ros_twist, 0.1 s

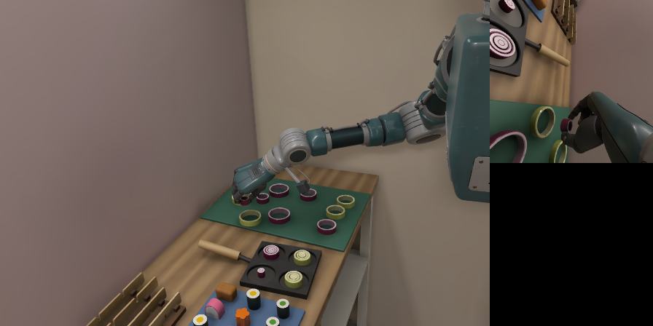R 574 -264 76, 44 -38 -82, 67 74 2, 13, tips 15 27 125, 15 66 125, 6 43 72, -10 40 64, -21 39 58. Base. Camera 150 622 660, 38 -82 -43, -92 -38 -9

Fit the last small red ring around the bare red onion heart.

twist: {linear: {x: -0.113, y: 0.190, z: -0.003}, angular: {x: 0.03, y: 0.01, z: -0.38}}
gripper: {position: 0.010}
thumb: {thumb_x: 0.000, thumb_y: 0.000, thumb_z: 0.000}
index: {index_x: 0.000, index_y: 0.000, index_z: 0.000}
middle: {middle_x: 0.000, middle_y: 0.000, middle_z: 0.000}
ring: {ring_x: 0.000, ring_y: 0.000, ring_z: 0.000}
little: {little_x: 0.000, little_y: 0.000, little_z: 0.000}
cmd_vel: {linear: {x: 0.000, y: 0.000}, angular: {z: 0.00}}
